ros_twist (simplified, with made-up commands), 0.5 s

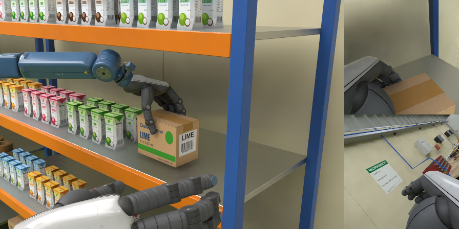R 722 -71 254, 60 80 -5, 78 -57 27, 136, tips 21 -15 175, 30 148 177, 6 149 178, -18 150 173, -40 147 146. L 760 667 137, 38 -23 -90, -75 -65 -15, 107, tips 18 0 177, 29 -129 178, 5 -127 178, -18 -125 173, -40 -146 146. Camera 724 -554 496, 4 96 -26, 100 -4 1

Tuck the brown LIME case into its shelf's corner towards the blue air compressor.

right_twist: {linear: {x: 0.000, y: 0.000, z: 0.000}, angular: {x: 0.00, y: 0.00, z: 0.00}}
right_gripper: {position: 0.136}
right_thumb: {thumb_x: 0.000, thumb_y: 0.000, thumb_z: 0.000}
right_index: {index_x: 0.000, index_y: 0.000, index_z: 0.000}
right_middle: {middle_x: 0.000, middle_y: 0.000, middle_z: 0.000}
right_ring: {ring_x: 0.000, ring_y: 0.000, ring_z: 0.000}
right_little: {little_x: 0.000, little_y: 0.000, little_z: 0.000}
left_twist: {linear: {x: 0.049, y: -0.102, z: 0.001}, angular: {x: 0.00, y: 0.00, z: 0.00}}
left_gripper: {position: 0.092}
left_thumb: {thumb_x: 0.000, thumb_y: 0.000, thumb_z: 0.000}
left_index: {index_x: 0.000, index_y: 0.000, index_z: 0.000}
left_middle: {middle_x: 0.000, middle_y: 0.000, middle_z: 0.000}
left_ring: {ring_x: 0.000, ring_y: 0.000, ring_z: 0.000}
left_little: {little_x: 0.000, little_y: 0.000, little_z: 0.000}
